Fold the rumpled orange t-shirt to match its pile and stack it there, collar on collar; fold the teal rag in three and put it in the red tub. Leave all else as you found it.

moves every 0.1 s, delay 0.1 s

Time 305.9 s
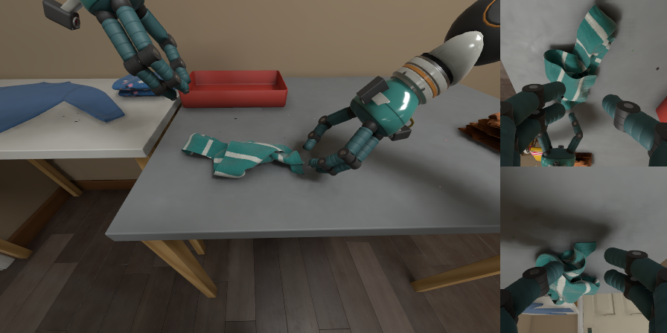C545 R529550308436576497505500400039t500471646i512528647m488528647e618491256 L472523319542591502495500600034t500526646i512475646m488475647e390453271 E500545

hold
hold
R500500500
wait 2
R498497499501500496500t500501500i500499500m500499500
R496494499501500492500e497486511
R493491499501500487500
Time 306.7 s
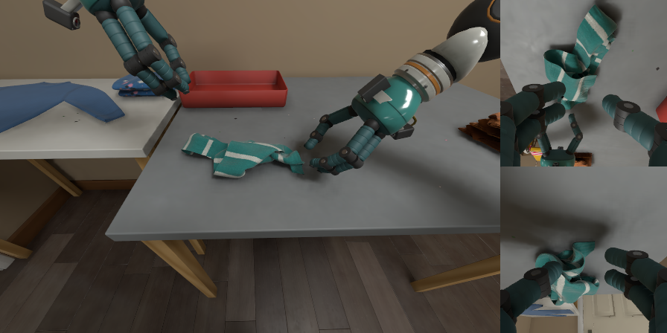C545 R529549308439579497505501400039t500471646i512527647m488527647e618489259 L472523319542591502495500600034t500526646i512475646m488475647e390453271 E500545

R491492499502501484500
R490493499502501483500
R490496499502501483500
R490499499502501483500
R489501499502500482500
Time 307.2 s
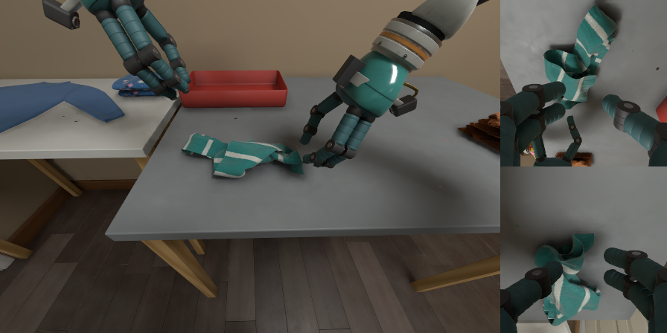C545 R525546307462592501504502400038t500472646i512527647m488527647e611482268 L472522319542591502495500600034t500526646i512475646m488475647e390453271 E500545

R488505499502500482500
R489509499502500483500
R493511499502500487500
R496512500501500492500
R499514500500501496500
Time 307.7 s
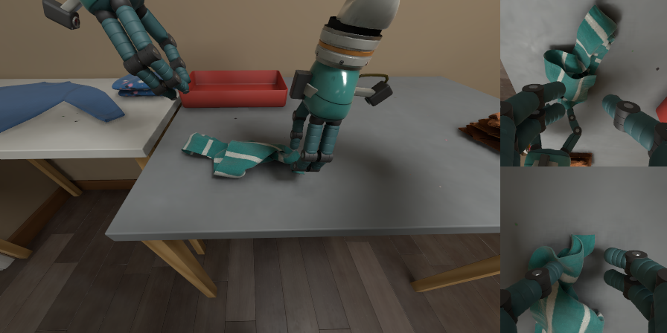C545 R521550307491600505505505400038t500472646i512527647m488527647e596480278 L472522319542591502495500600034t500526646i512475646m488475647e390453271 E500545

R500515499
R500513500
R499510500
R499506500
hold
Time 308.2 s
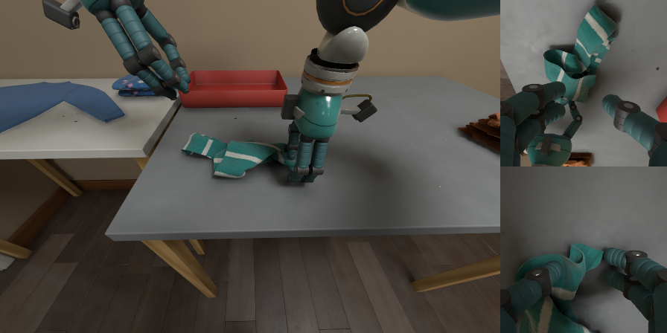C545 R520556307495600505504505400038t500472646i512527646m488527647e593484279 L472522319542591502495500600034t500526646i512475646m488475647e390453271 E500545

hold
Rt500506500i500496501m500495500
hold
Rm500495500
R500503501t500506500i500495500m500495500
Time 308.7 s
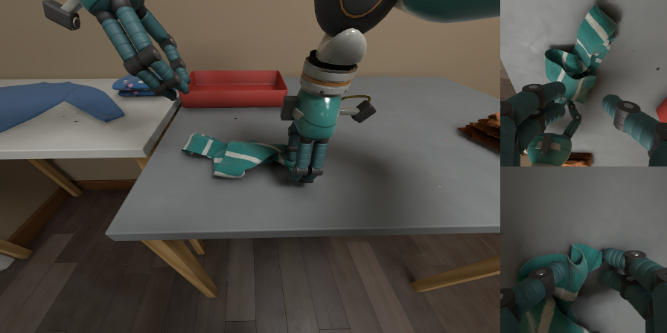C545 R520556307495600504505504400031t500476646i512525647m488523647e593484279 L472523319542591502495500600034t500526646i512475646m488475647e390453271 E500545

Rt500506500i500495500m500495500
Rt500506500i500495500m500495500
Rt500506500i500495500m500495500
Rt500506500i500495500m500495500
Rt500506500i500495500m500495500
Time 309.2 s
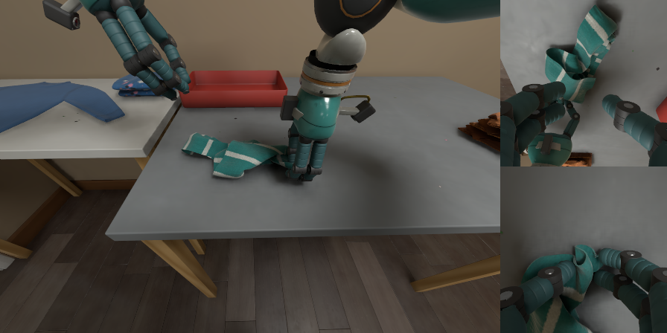C545 R520556307495600505505505400016t500485646i512521646m488516647e593484279 L472522319542591502495500600034t500526646i512475646m488475647e390453271 E500545

Rt500506500m500495500
Rt500506500i500496501m500494500
Rt500506499i500496500m500494499
Rt500506500i500495500m500494500
Rt500506500i500494500m500494500
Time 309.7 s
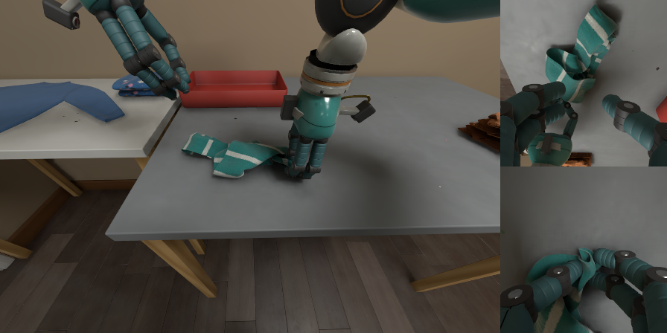C545 R520556307495600505504505400005t500491646i512517647m488510647e593484279 L472522319542591502495500600034t500526646i512475646m488475647e390453271 E500545

Rt500504500m500495500
Rt500500499i500494500m500493499
Ri500493500m500492499
Ri500493499m500497499 L500500500
Ri500493499
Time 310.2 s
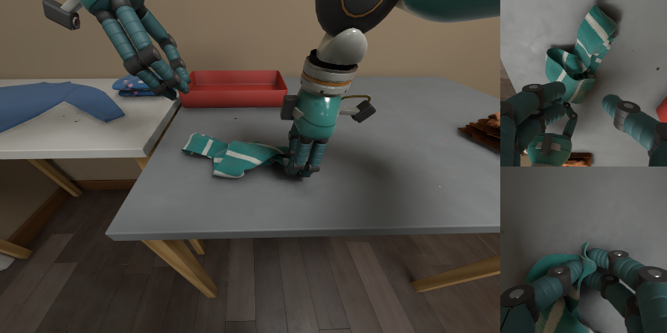C545 R520556307495600505504505400001t500491646i512512648m488506648e593484279 L472522319542591502495500600034t500526646i512475646m488475647e390453271 E500545

Ri500492499
hold
Ri500493499m500498499
Ri500495499
Rt500514494i500488495m500488495
Rt500525486i500479489m500479489
Rt500533478i500473484m500472484
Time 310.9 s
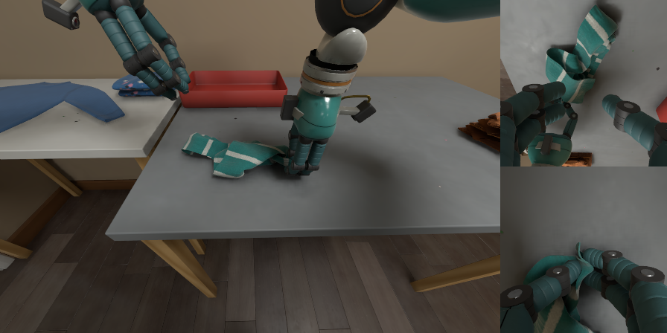C545 R520556307495600505504505400000t500490646i512507648m488506648e593484279 L472522319542591502495500600034t500526646i512475646m488475647e390453271 E500545

hold
R501503500m500473484
hold
hold
R501503501
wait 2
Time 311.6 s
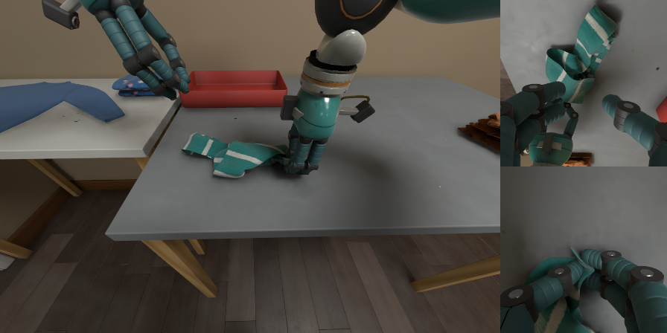C545 R520556307495600505505505400000t500492645i512506647m488505647e593484279 L472522319542591502495500600034t500526646i512475646m488475647e390453271 E500545

R500503501
hold
R501503502
hold
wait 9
R500493501 L496498501
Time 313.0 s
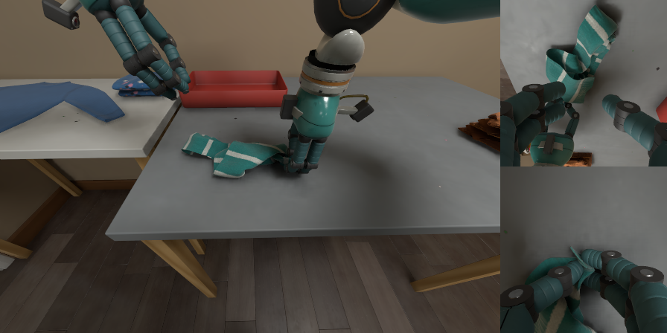C545 R520556308495600505505505400000t500492645i512506647m488505647e592484279 L472522319542591502495500600034t500526646i512475646m488475647e390453271 E500545

R499481502 L491495501
R497467504 L487491501
R494457504501499500500 L486490501499500499500
R492454505502499500500 L487490500499500496500
R490454507503500501500e494473507 L489492499500500493500
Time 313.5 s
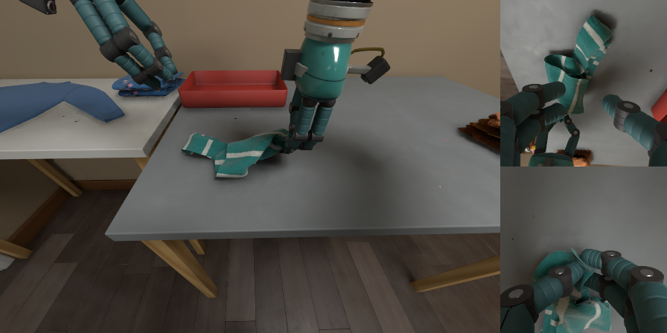C545 R518541310495600506505506400000t500493645i512506647m488504647e592477281 L466518319544590502495500600034t500526646i512475646m488475647e387452268 E500545

R488455508503501501500 L491493499501500492500
R488455508504500500500 L492493499500500493500
R490456508504500500500 L493494499500500493500
R493454508504500500500 L494496499500500492500
R497454507504500501500 L494497498501500493500
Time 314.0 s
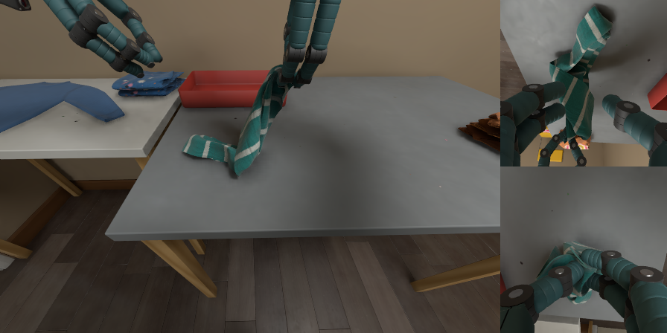C545 R513513314494599514505514401000t500493645i512506647m488504647e588461284 L462514319557582502495500600034t500526646i512475646m488475647e380454261 E500545

R500454507504501501500 L495498499501500494500
R501454506504501502500 L496498498500500494500
R501454506504500502500 L496499499500500493500
R503454506504500501500 L496499499500500493500
R504455505504500501500e501474495 L497500498500500494500
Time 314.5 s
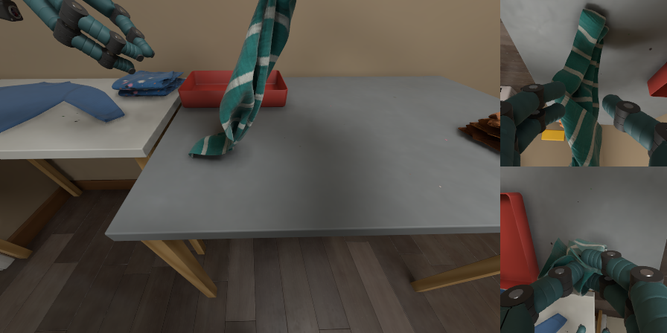C545 R513490318492597521504521402000t500493645i512506647m488504647e588451284 L460513318566575503495500600034t500526646i512475646m488475647e377456257 E500545

R505463504504500501500 L498500498501500495500
R505474503 L499501498500501496500
R502487502
R500496501
hold
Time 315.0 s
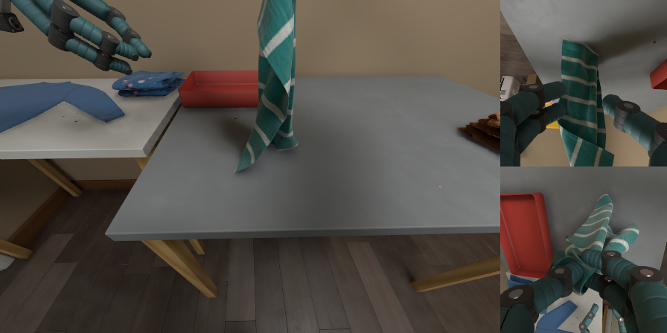C545 R515476320491596525503525403000t500493645i512506647m488504647e588441282 L459513317571571503496500600034t500526646i512475646m488475647e375459255 E500545

R500500500501500500500
hold
hold
R500501500
hold
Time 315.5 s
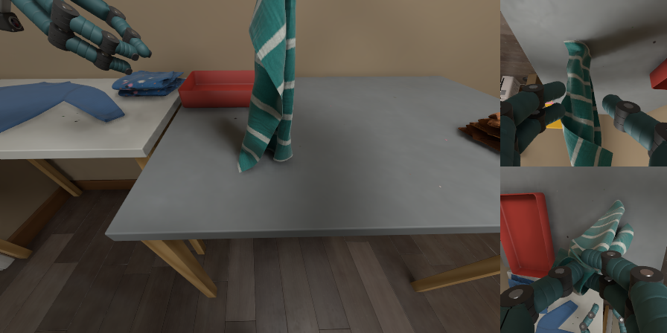C545 R515476320491596526503526404000t500493645i512506647m488504647e588441282 L459513317571571503496500600034t500526646i512475646m488475647e375459255 E500545

hold
hold
hold
hold
E500490
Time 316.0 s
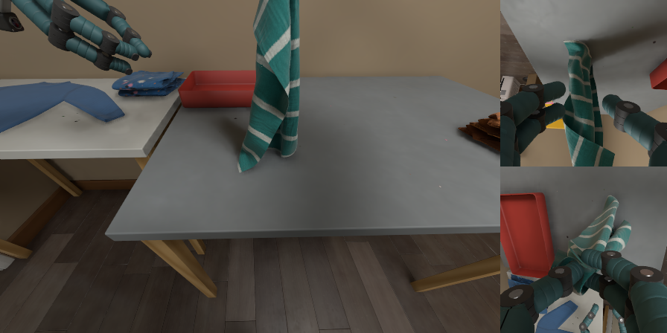C545 R515476320491596526503526404000t500493645i512506647m488504647e588441282 L459513317571571503496500600034t500526646i512475646m488475647e375459255 E500545

E500465
E500437
E500419
E500422
E500445
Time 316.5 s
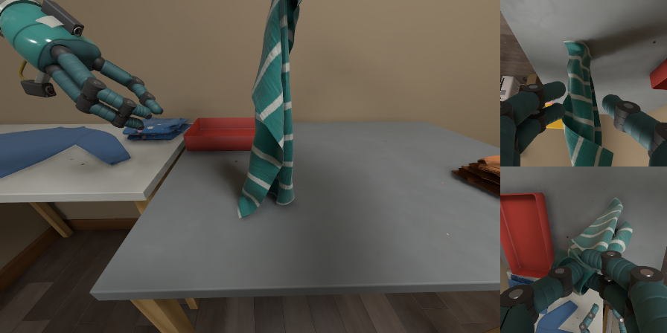C531 R515482317491596526503526404000t500493645i512506647m488504647e588447279 L459519315571571503496500600034t500526646i512475646m488475647e375464253 E500530

hold
hold
hold
hold
hold
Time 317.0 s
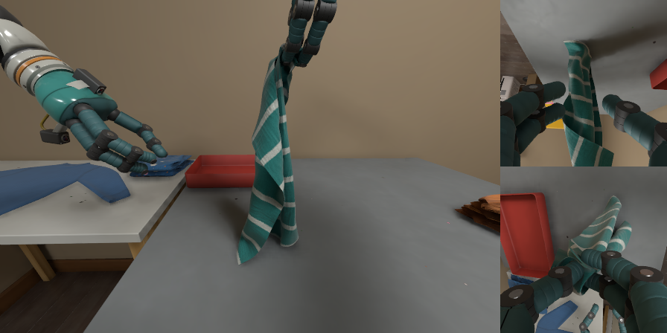C522 R515485317491596526503526404000t500493645i512506647m488504647e588451279 L459522314571571503496500600034t500526646i512475646m488475647e375468252 E500522

hold
hold
hold
hold
hold
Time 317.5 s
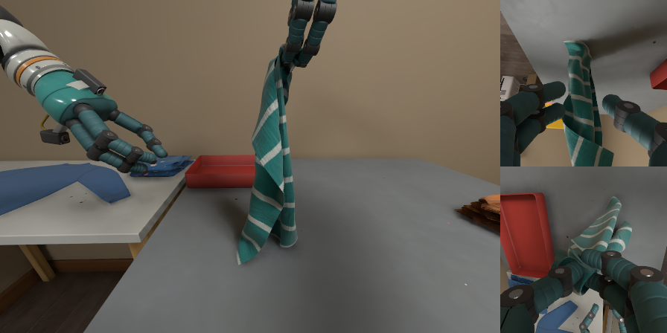C522 R515485317491596526503526404000t500493645i512506647m488504647e588451279 L459522314571571503496500600034t500526646i512475646m488475647e375468252 E500522

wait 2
R500500500500497500500 L502497502500502499500t500503500i500497500m500497500
R500500500500493500500 L504495505500504498500
R501500500500490500500 L506493508499507497500
R501500500500487500500 L507491510499509495500
R501499500500485500500 L508490511499510495500
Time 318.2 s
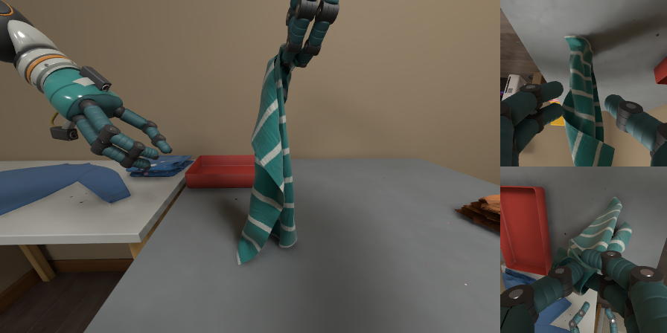C522 R515485316488596524515526405000t500493645i512506647m488504647e590452278 L461520317573568497504501600040t500529646i512473647m488472647e378470257 E500522

R501499500500485501500 L508490511499510495500
R501499499500485501500 L509490511499510495500
R501500499500485500500 L508490511499509495500
R501500500500485500500 L508490512499509495500
R500500500500486500500 L508490512499510496500
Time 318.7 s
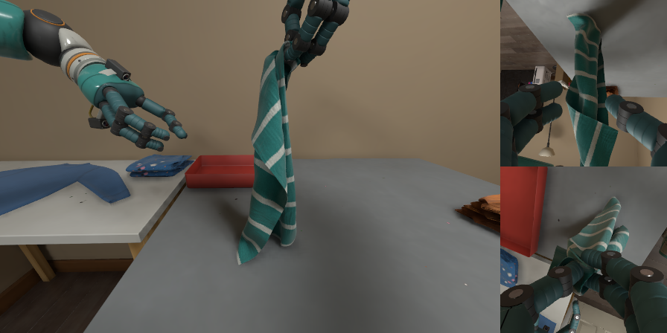C522 R515485316481596520538526411000t500493645i512506647m488504647e592454278 L465514322577561483520502598040t500529646i512472647m488472647e386474265 E500522

R500500500500486500500 L508490511499510496500
R501499500500485500500 L508490511499510495500
R501499499500485500500 L508491511499510495500
R500500499500485500500 L509490511499510495500
R500500500500485499500 L509490511499509495500
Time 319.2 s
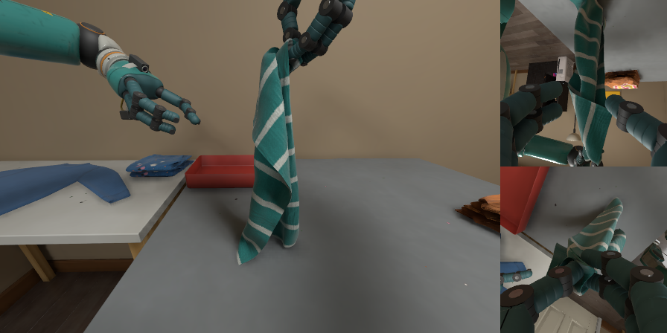C522 R515484316476596514561526425000t500493645i512506647m488504647e593456278 L469509328577554467539502592040t500529646i512472647m488472647e401475276 E500522

R501500500500486500500 L508491511499509496500
R501500500500489500500 L506492510499508497500
R501500500500492500500 L505494506499505497500
R500499500500495500500 L503497503
L500500501500501500500
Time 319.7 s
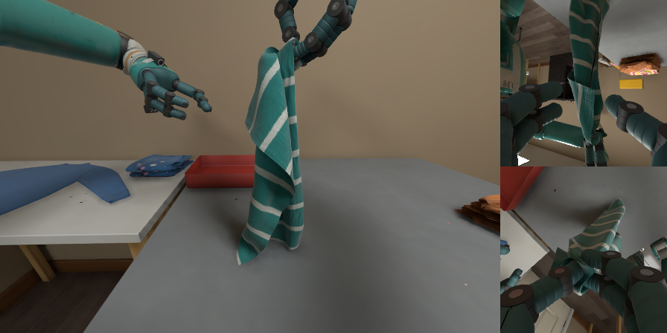C522 R515484316474596508577526441000t500493645i512506647m488504647e592457278 L473504332575547454552500585040t500529646i512472647m488472647e425474284 E500522

L499500500
hold
hold
hold
hold
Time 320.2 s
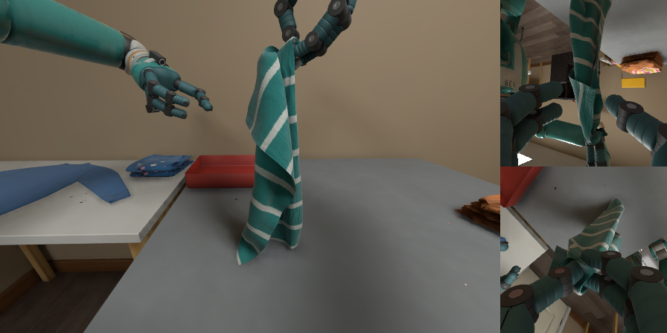C522 R515484316473596508578526443000t500493645i512506647m488504647e592457279 L473504332575547453553500585040t500529646i512472647m488472647e428474285 E500522

hold
hold
hold
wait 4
L505496500502502501500
L511492499503504503500
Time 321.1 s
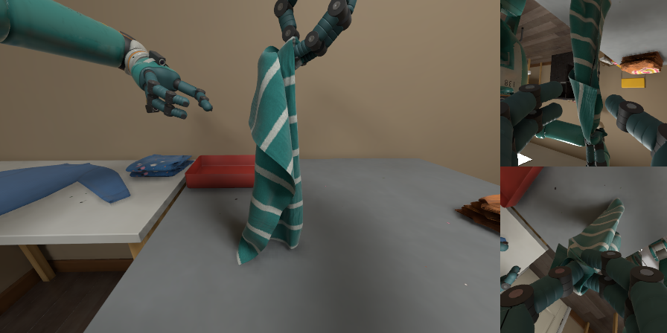C522 R515484316474596508578526443000t500493645i512506647m488504647e592457279 L474503332574548453554499584040t500529646i512472647m488472647e429473285 E500522

L518489498505507506500
L522488496507509508500
L523489494507510508500
L521492493507509508500
L521495492507509508500
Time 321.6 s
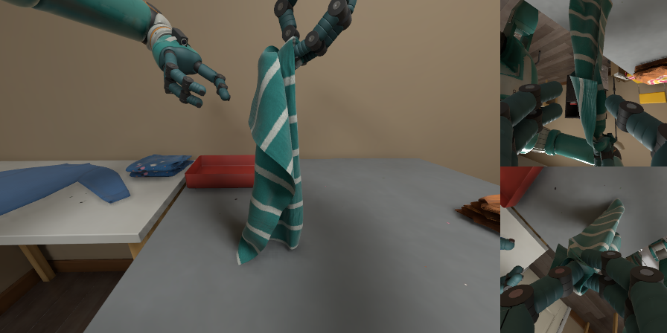C522 R515484316474596508578526443000t500493645i512506647m488504647e592457279 L483499330561561449565498576040t500529646i512472647m488472647e438467286 E500522

L519496491507510508500
L519497490507510508500
L518499490507509507500
L516504489505506505500
L515509487502503503500
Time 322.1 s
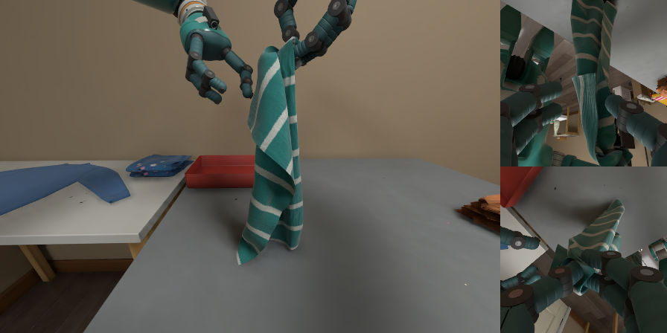C522 R515484316473596508578526443000t500493645i512506647m488504647e592457279 L494498325541576449578500562040t500529646i512472647m488472647e441460286 E500522

L513514485501501501500
L511516484
L508513486
L505509490
L503504495
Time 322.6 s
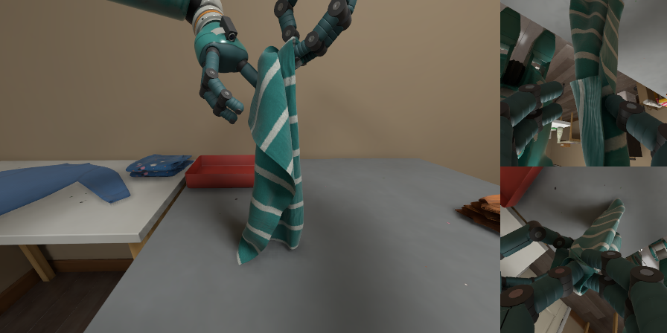C522 R515484316473596508578526443000t500493645i512506647m488504647e592457279 L499505317540577450579500561040t500529646i512472647m488472647e434463286 E500522

hold
L500500500
hold
hold
hold
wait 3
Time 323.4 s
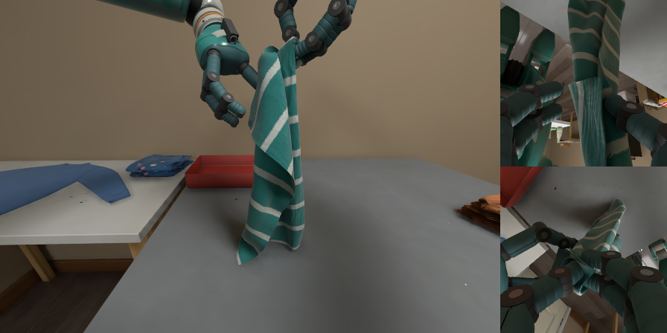C522 R515484316473596508578526443000t500493645i512506647m488504647e592457279 L500505317540577450579500562040t500529646i512472647m488472647e433464285 E500522

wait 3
L499500500t500497500i500502500m500503500
L498500500t500495500i500505500m500505500
L498500501t500495500m500505500
L498500501t500495500i500505500m500505500
L498500500t500495500i500505500m500505500
L498500500t500495500i500505500m500505500
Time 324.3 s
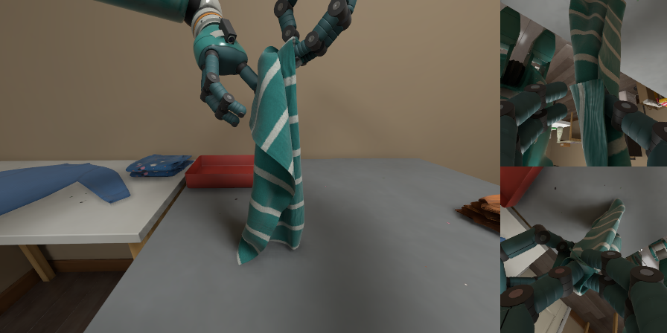C522 R515484316473596508578526443000t500493645i512506647m488504647e592457279 L499505317540577450579500561029t500523646i512478647m488478647e432464285 E500522

L498500501t500495500i500505500m500505500
L498500501t500495500i500505500m500505500
Lt500495500i500505500m500505500
Lt500495500i500505500m500505500
Lt500495500i500505500m500505500
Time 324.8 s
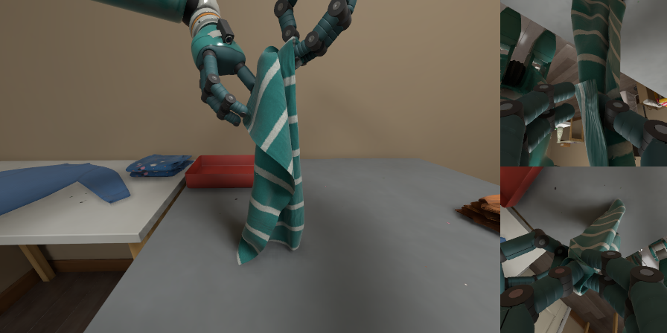C522 R515484316473596508578526443000t500493645i512506647m488504647e592457279 L498505317540577450579500561014t500516646i512485647m488485647e432464285 E500522

Lt500495500i500505500m500505500
Lt500495500i500505500m500505500
Lt500495500i500505500m500505500
Lt500495500i500505500m500505500
Lt500495500i500505500m500505500
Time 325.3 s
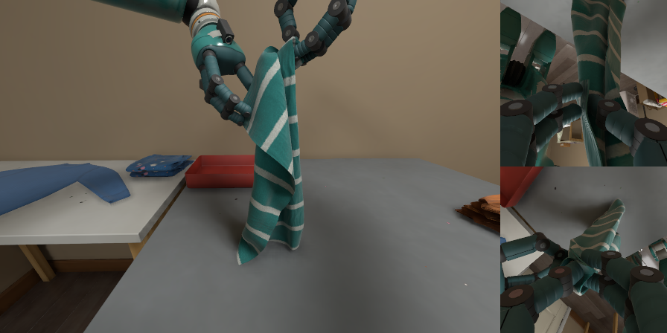C522 R515484316473596508578526443000t500493645i512506647m488504647e592457279 L498505317540577450579500562000t500508646i512492647m488492647e432464285 E500522

Lt500495500i500505500m500506500
Lt500494500i500506500m500506500
Lt500492496i500506497m500506497
Lt500479488i500517491m500517491
Lt500468478i500526485m500527484
Lt500465476i500528484m500530483
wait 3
R500500500499503500500 L498498500501498501500e495493499
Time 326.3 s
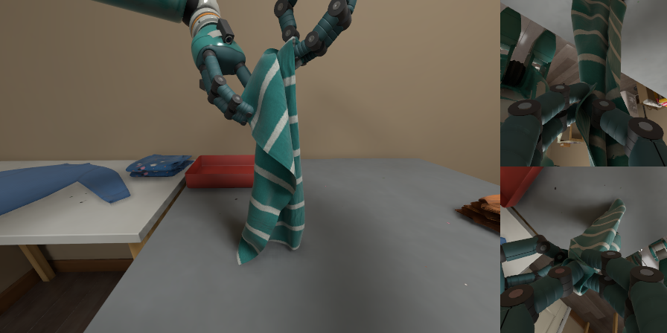C522 R515484316473596508578526443000t500493645i512506647m488504647e592457279 L498505317540577450579500562000t500505646i512497646m488494648e432464285 E500522

R501499500499506500500 L497495499502495503500
R501498500500508500500e503494497 L495492499503491505500
R502498500500510501500 L494490499504489505500
R502497500499511501500 L493489499505488506500
R501498500499512501500 L494490499504488506500
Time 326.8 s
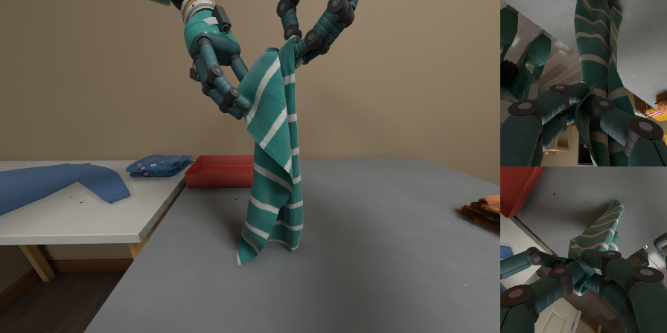C522 R516484316474596510570526434000t500493645i512506647m488504647e593456278 L496502317541581458571501571000t500505646i512497646m488495648e425459284 E500522

R501498500499512501500 L494489499504488506500
R501498500499512500500 L494489499504488506500
R501497500500512500500 L494489499505488506500
R501497500500511501500 L494489499505488506500
R501498501499511501500 L495489498505488505500
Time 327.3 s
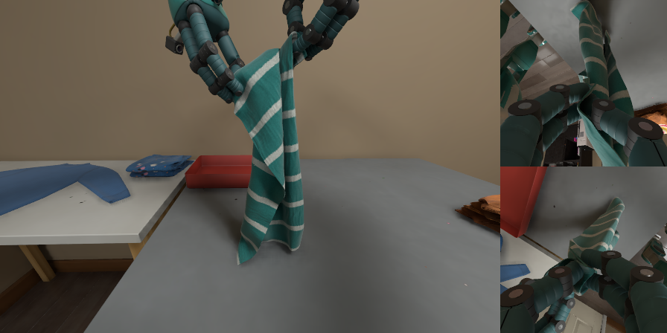C522 R517482316476596515553525419000t500493645i512506647m488504647e593454277 L493497317539589475553501585000t500505646i512497646m488495648e417450280 E500522

R501498501499511501500 L495489498505488505500
R500498500499510502500 L494489499505488505500
R500498500499510502500 L494489499505488506500
R501498500499510502500 L495489498505488506500
R501498500499510501500 L496489498506488505500
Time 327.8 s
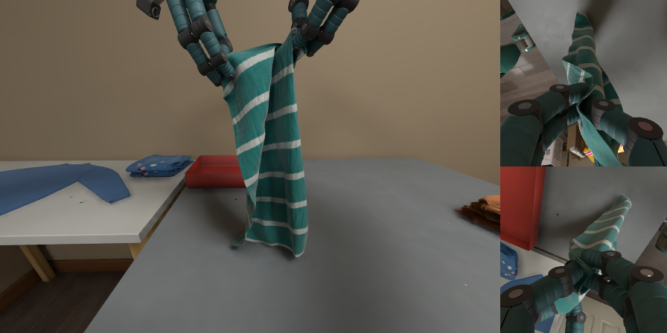C522 R517481316477596518535525410000t500493645i512506647m488503647e594453277 L490491317533594492532497595000t500505646i512497646m488495648e411441275 E500522

R500498501499510501500 L495490498506488505500
R500498501499510502500 L495489498505488505500
R500498500500510502500 L495489498505488506500
R501498500500510502500 L495489497506488506500
R501498500499510502500 L496489497506488505500
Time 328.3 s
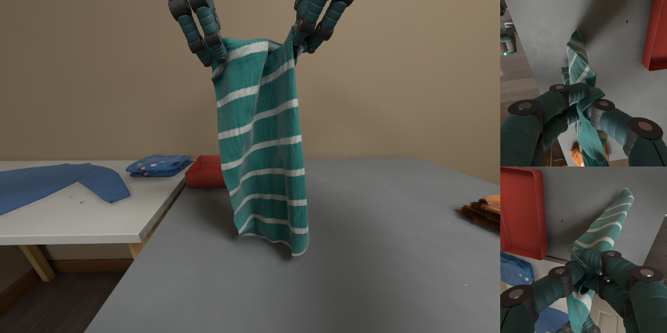C522 R517480316478595521515525404000t500493645i512506647m488503647e594452276 L487484316522597510509488599000t500504646i512497647m488495648e410431269 E500522

R500498501499510501500e500494499 L495490498505488505500
R500499501499508501500 L496491498504490504500m500529482
R501499501500506501500 L496494498503493503500
L497496499
L498499500500499501500
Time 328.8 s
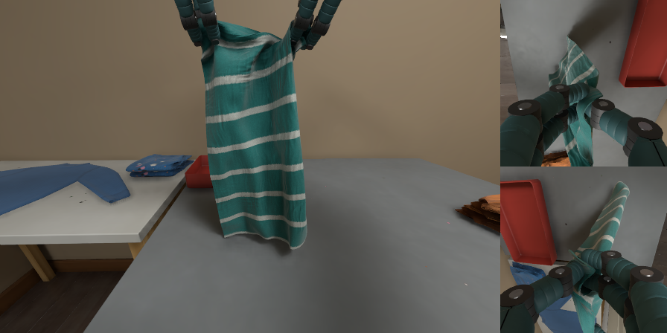C522 R517479317478595523500524403000t500493645i512506647m488503647e594450276 L485479315513597521493480598000t500504646i512497647m488495648e411426267 E500522

hold
hold
hold
hold
hold
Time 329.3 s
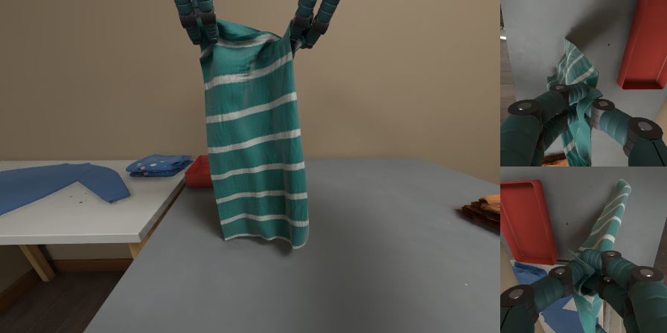C522 R516479317478595523500524403000t500493645i512506647m488503647e594450276 L485479315512597521492480598000t500504646i512497647m488495648e412426267 E500522

hold
R501507501499501503500 L499498500500500501500
R500514500498500506500 L500496500500500503500
R499521499497500510500 L501494500499501504500
R497526499496500513500 L501492500499501505500
